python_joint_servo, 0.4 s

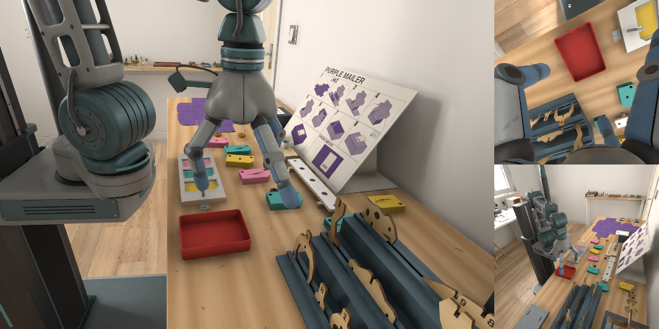R joints 50 -30 -20 129 -1 71 -49, 380 -205 969, 0 0 -100, 87 49 0, 110, tips 0 -64 157, 124 0 138, 0 64 157, -124 0 138. Torso joints 518. Base. Camera 343 -601 1186, 11 88 -46, 99 -10 5
arm.servo_j([0.875, -0.520, -0.346, 2.245, -0.012, 1.244, -0.851])
arm.gripper.move(0.110)
arm.move_thumb(0.000, -0.064, 0.157)
arm.move_index(0.124, 0.000, 0.138)
arm.move_middle(0.000, 0.064, 0.157)
arm.move_ring(-0.124, 0.000, 0.138)
torso.move(0.518)
base.move(0.000, 0.000, 0.000)

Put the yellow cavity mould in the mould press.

arm.servo_j([0.879, -0.519, -0.349, 2.248, -0.014, 1.243, -0.853])
arm.move_middle(0.000, 0.065, 0.158)
base.move(0.022, 0.001, 0.115)
